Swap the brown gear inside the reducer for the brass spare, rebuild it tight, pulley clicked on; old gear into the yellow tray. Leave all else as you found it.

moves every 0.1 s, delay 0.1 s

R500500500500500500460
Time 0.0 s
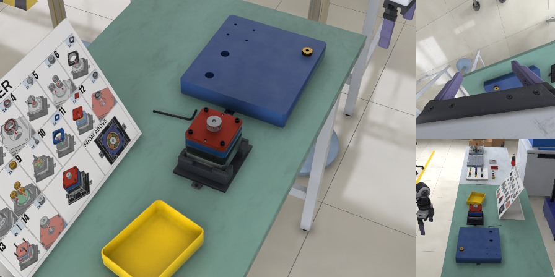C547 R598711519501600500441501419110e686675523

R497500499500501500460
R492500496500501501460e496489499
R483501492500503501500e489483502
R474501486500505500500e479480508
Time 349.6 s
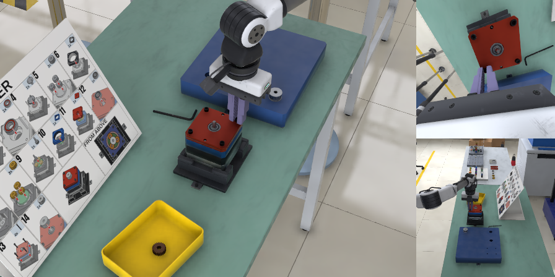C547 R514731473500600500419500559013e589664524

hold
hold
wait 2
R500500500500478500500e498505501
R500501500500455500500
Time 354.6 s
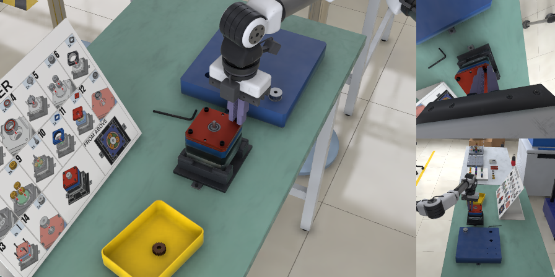C547 R514731473500600500576500435008e587676528

R500499500499557499500e502487497
R501499500499557499500
R500499500500557500500e503485497
R500499500500557500500
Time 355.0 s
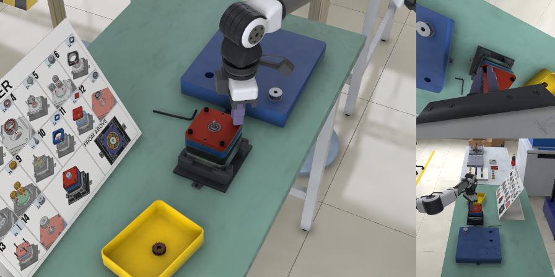C547 R514731473500600500504500400008e588671526

R501499500499557500500e501498500
R501499500499557500500
R501499499499557499500
R500499499499557499500e499502500
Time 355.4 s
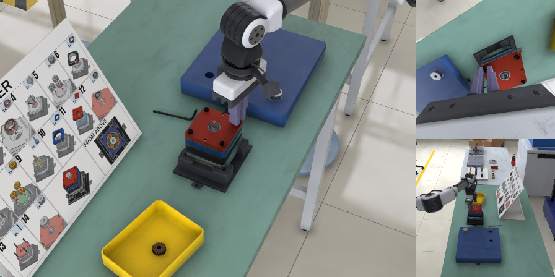C547 R514731473500600500430500428008e589668526

R500499499500557500500
R500499499500557500500
R500499499500557500500
R500499499499555500510e503486496
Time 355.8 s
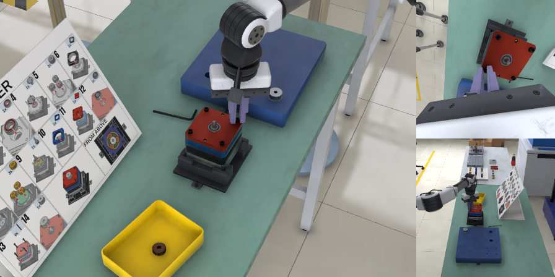C547 R514731473500600500400500502008e589667525

R500499499499542500509
R500499499500527500500
R500499499500513500500
hold
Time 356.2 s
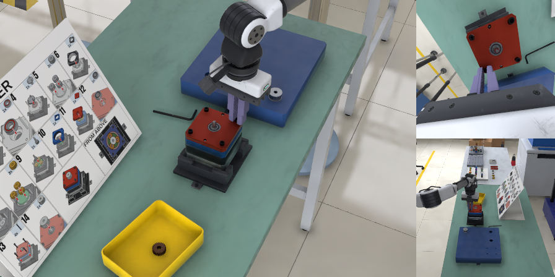C547 R514731473500600500419500559008e589663524

R500500501500501500500
hold
hold
hold
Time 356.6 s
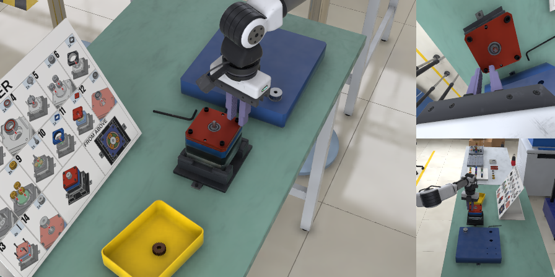C547 R514731473500600500422500563017e589663524

R500500500500477500500
R500500500500454500500e499512505
R500501500500444500500
R500500500500443501500e498514504
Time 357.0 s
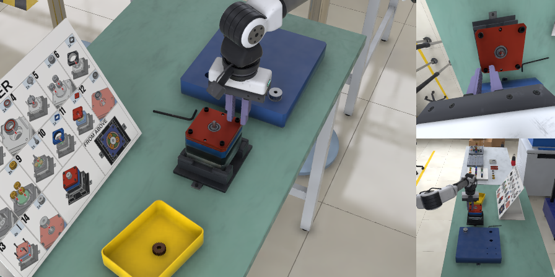C547 R514731473500600500401500516017e589667525

R500500500500443501500
R500500500500443500500e498512503
R500500500501443500500
R500500500501443500500
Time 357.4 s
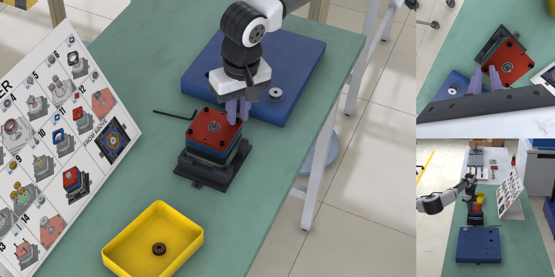C547 R514731473500600500421500439017e588672527

R500500500500443500500e498513503
R500501500500443500500
R500500500500443501500e498509501
R501501500500443500500
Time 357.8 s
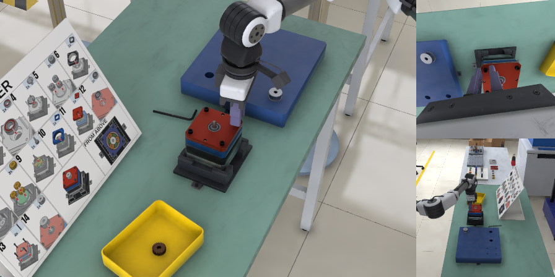C547 R514731473500600500490500401017e587678528

R500500500500443500500e498510501
R500500500501442501500
R500500500501442501500e499508501
R500500500500443500500
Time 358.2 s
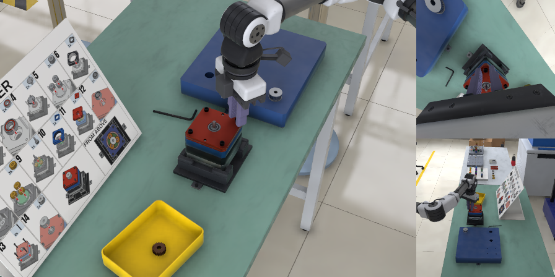C547 R515731473500600500566500425017e586682528

R500500500500443500500e498508500
R500501500500443500500
R500500500501443501500e499505500
R500500500500443501500
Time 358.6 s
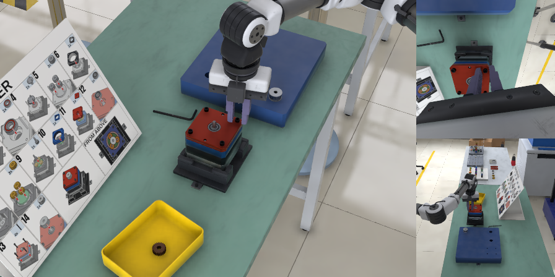C547 R514731473500600500600500497017e586686528

R500500500500443501500e499506500
R500500500500443500500
R500500500501443500500e499505500
R500500500500443500500
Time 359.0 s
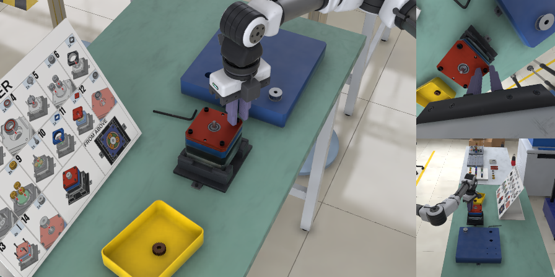C547 R514731473500600500571500571017e585689528

R500500500500443501500e500500500
R500500500500443501500e503490501
R500500500500443501500e502489500
R500500500500445500483
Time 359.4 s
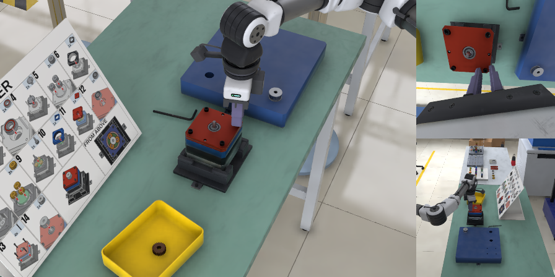C547 R514731473500600500507500600017e585688528

R500501500500457500500
R500500500500476500500
R500499500500510500500e502496501
R500500500500539500500
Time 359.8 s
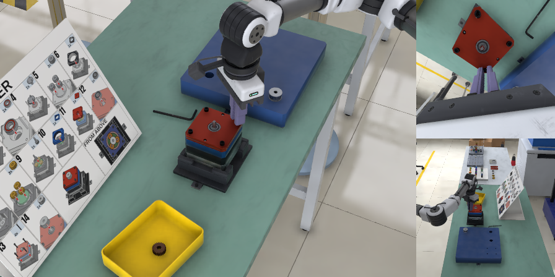C547 R514731473500600500459500591008e585689528

R500500500500554500500e502490500
R500500500500557500500
R500500500500558500500
R500500500500557499500e502491500
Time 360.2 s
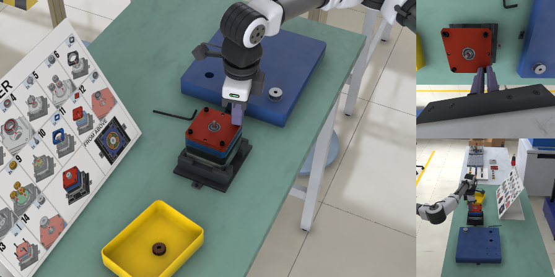C547 R514731473500600500533500594007e586685528

R500499500500557499500
R500499500500557499500e501490499
R500499500500557500500
R500499500500557500500e502489499
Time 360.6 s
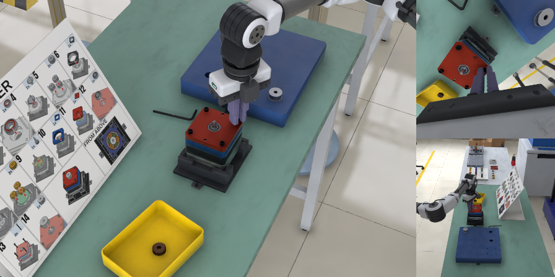C547 R514731473500600500595500531007e586681528

R500499500500557500500
R500499500500557500500e503488499
R500499500499557499500
R501499500499557499500e502488498
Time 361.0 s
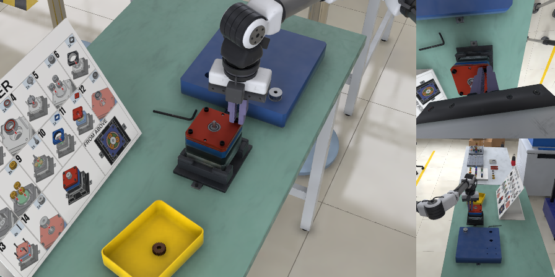C547 R514731473500600500588500452007e587677528

R501499500500558500500
R501499500500557500500e502485497
R501499500500557499500
R501499500499557499500e502485496
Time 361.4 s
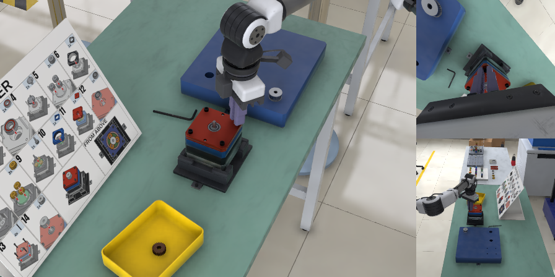C547 R514731473500600500535500406007e588673527

R501499500499557499500
R501499499499557499500
R501499499500557499500e500499500
R501499499500557499500
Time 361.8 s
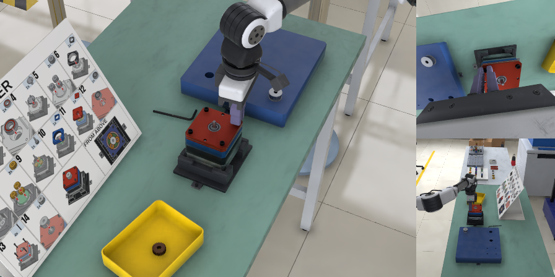C547 R514731473500600500455500411007e589668526

R501499499499557500500e500502501
R501499499499557500500e500503501
R500499499499557500500
R500499499499557499500
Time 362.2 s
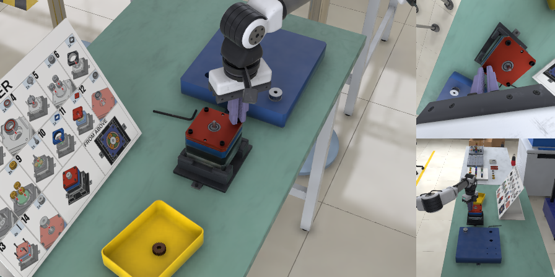C547 R514732473500600500404500472007e589669526

R500499499499557499500e502485495
R500499499500555500510
R500499499500542500500
R500499499500527500500
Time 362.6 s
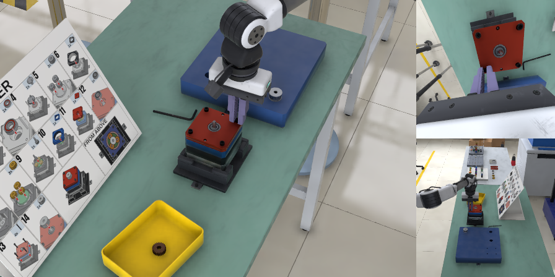C547 R515732473500600500412500548008e589664524

R500500500500513500500
R500500500
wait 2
R500500500500500500500
hold
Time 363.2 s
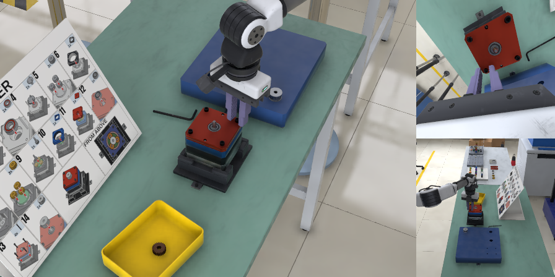C547 R514731473500600500422500562017e589662524

hold
R500500500500477500500e500504502
R500500500500455500500
R500500501500444500500e499515506
R500501501500443500500
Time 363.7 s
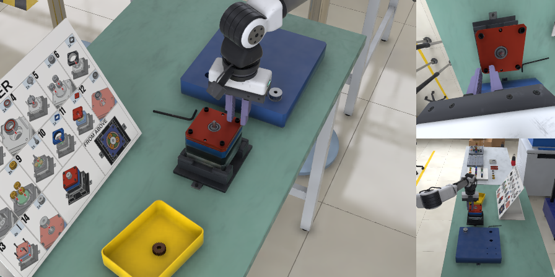C547 R514731473500600500404500526017e589664524

R500500500500443501500e498514504
R500500500500443501500
R500500500501443501500e498512503
R500501500501443500500
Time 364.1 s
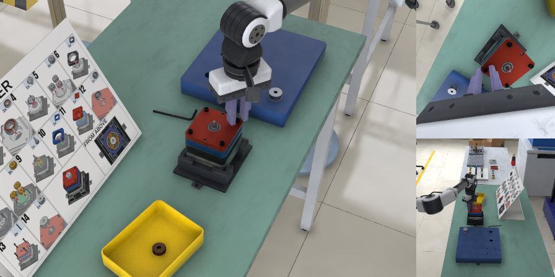C547 R514731473500600500415500448017e589671527

R500500500501443500500e497512502
R500500500500443500500
R500500500500443500500e499510502
R500501500500443500500
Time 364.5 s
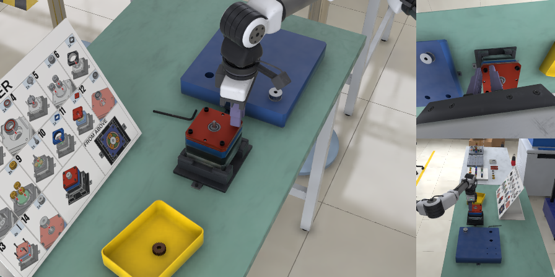C547 R514731473500600500480500402017e587676528

R500500500501443500500e498509501
R500500500500443501500
R500500500500443501500e499508501
R501501500500443500500
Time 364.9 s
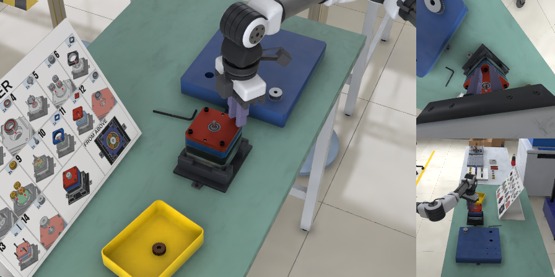C547 R514731473500600499558500418017e587681528

R500500500501443500500e498507500
R500500500501443500500
R500500500500443501500e500507501
R500500500500443500500
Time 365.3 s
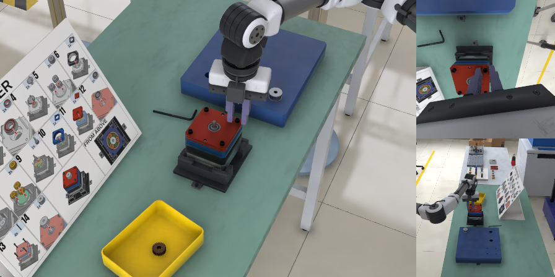C547 R514731473500600500600500496017e586685528

R500500500500443501500e499505500
R500500500500443501500
R500500500500443501500
R500500500501443500500e499506500
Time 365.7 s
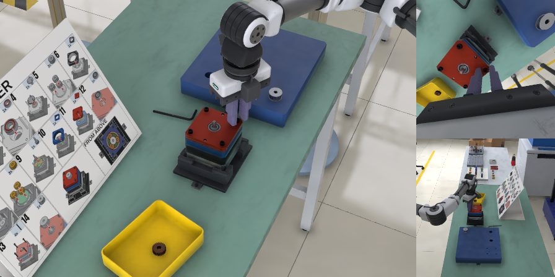C547 R514731473500600500571500570017e585689528

R500500500501443500500
R500500500500443500500e498504499
R500500500500443500500
R500500500500445501482e501504501
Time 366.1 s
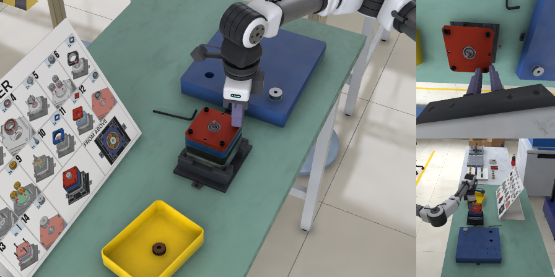C547 R514731473500600500508500600017e585690528

R500500500500457501500
R500500500500476500500
R500500499500510500500e503488501
R500500500500539500500e505477501
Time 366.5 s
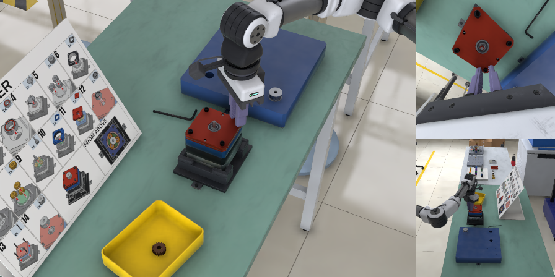C547 R514731473500600500460500592009e584692528

R500500500500554500500
R500500500500557499500e501488499
R500500500499558499500
R500500500499558500500e503489500
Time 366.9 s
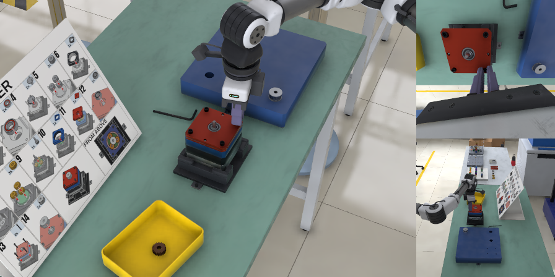C547 R514731473500600500543500590008e586684528

R500500500500557500500
R500500500500557500500e503490500
R500500500500557499500
R500500500499557499500e502489499
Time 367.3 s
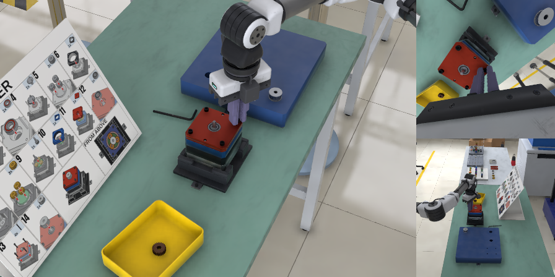C547 R514731473500600500592500540008e587681528

R500500500499557500500
R500500500500557500500e503488499
R500500500500557499500
R501500500500557499500
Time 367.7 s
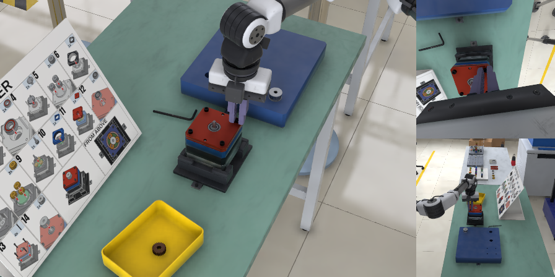C547 R514731473500600500587500451008e587676527

R501500500500557499500
R500500500500557500500
R500500500500557500500e502490498
R500500500499557499500
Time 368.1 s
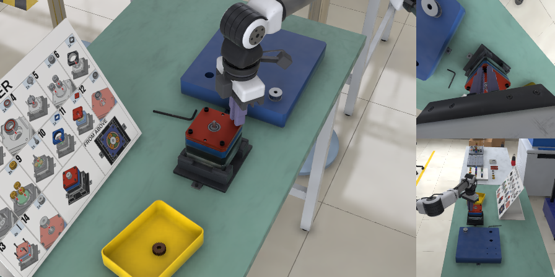C547 R514732473500600500524500403008e588673527

R500500500499557500500e503486497
R500499500500558500500
R500500500500558500500
R500500500499558499500e500497499
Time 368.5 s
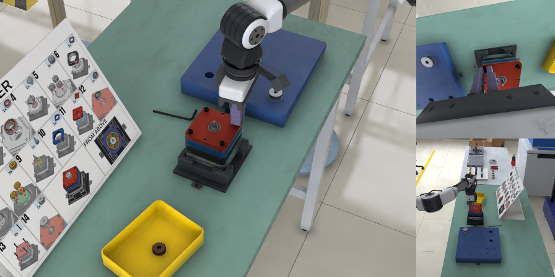C547 R514732473500600501446500416007e589668525

R500500500499558500500e499506502
R500500500500558500500
R500500500500558500500
R500500500499557500500e501502501
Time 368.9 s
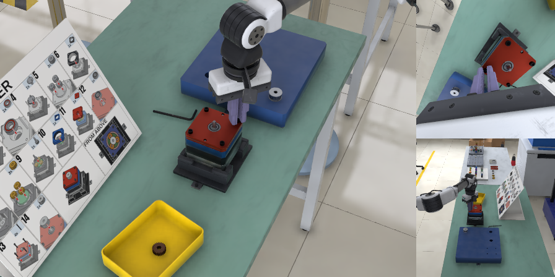C547 R514732473500600500402500482008e588667525

R500500500499557500500
R500500500499555500510
R500500500500543500509
R500500500500528500500
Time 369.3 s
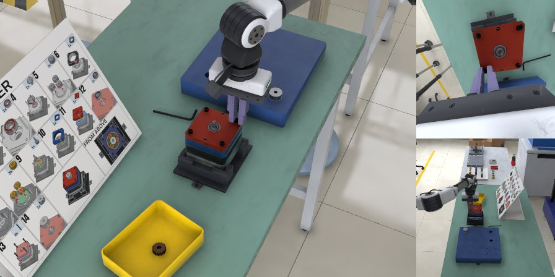C547 R514732473500600500415500552008e589667525

R500500500500514500500
hold
hold
hold
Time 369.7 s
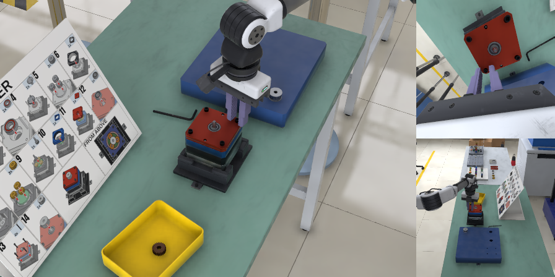C547 R514732473500600500422500563017e589666525

hold
R500496500
R500490500500500500527
R501482500e502489496
R501476501500499500500e504486496
R504474505500495500500
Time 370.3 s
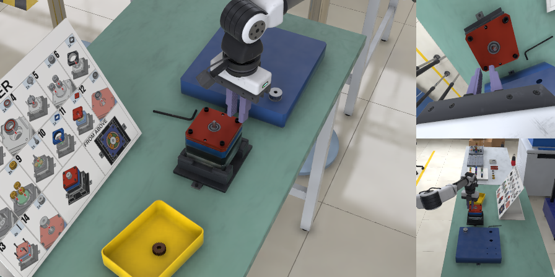C547 R515728473500600500422500563017e590664525

R508478512500489500500
R514486522500479500500
R520495530500470500500
R526505539501462500500e534515522
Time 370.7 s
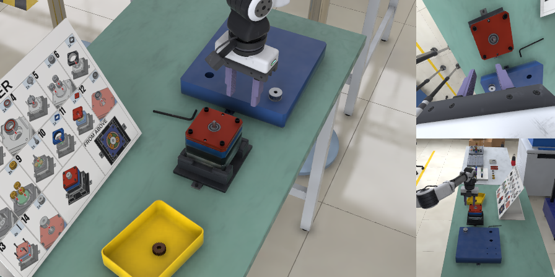C547 R519719480500600500410500544044e598663529

R530512544501457500500e541520524
R530520543500458500500e539526522
R526525539500462499500e535527518
R521525531501469499500e528522513
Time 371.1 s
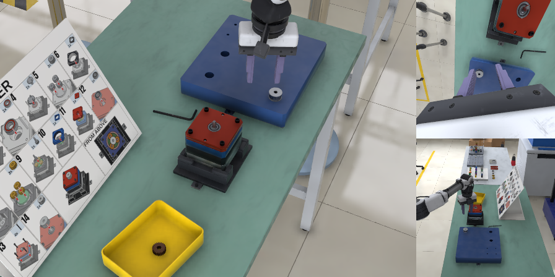C547 R529723495499600500400499494044e610670536

R516520524501475500500e523517509
R511513516500483500500
R507509510500490500500
R503504505
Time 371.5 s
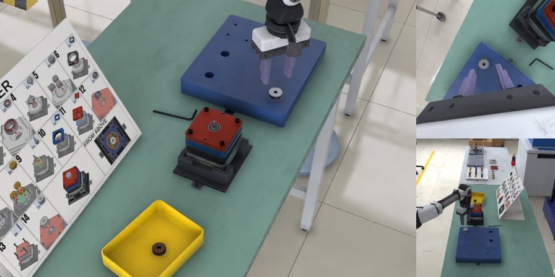C547 R536731505500600500409500458044e620678540

hold
hold
hold
R500505500
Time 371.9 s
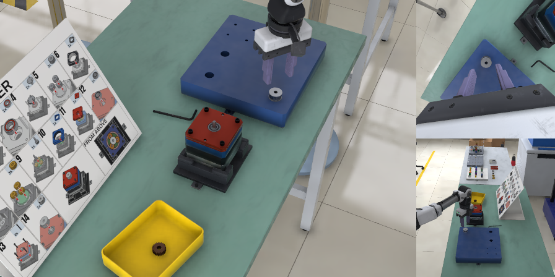C547 R537732506500600500411500455044e622679540

R499512500
R499519500
R500524500
R500523500
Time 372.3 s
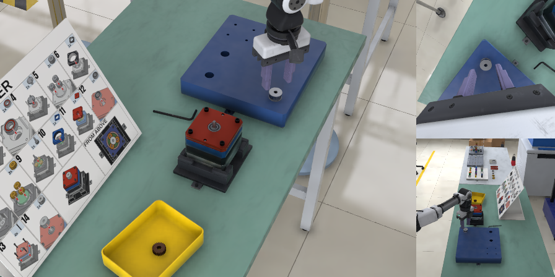C547 R537738506500600500411500455044e621681541

R500519500
R500512500e499502500
R500507500
R500503500
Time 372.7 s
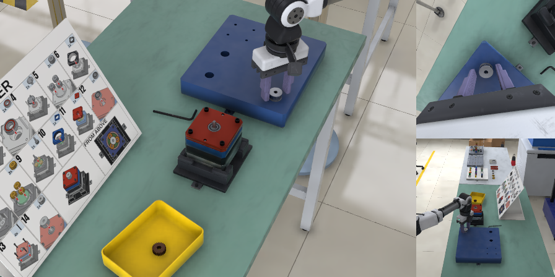C547 R537745506500600500411500455044e621685541

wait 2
R500500500500500500460
R500500500500500500460
R500500500500500500460
hold
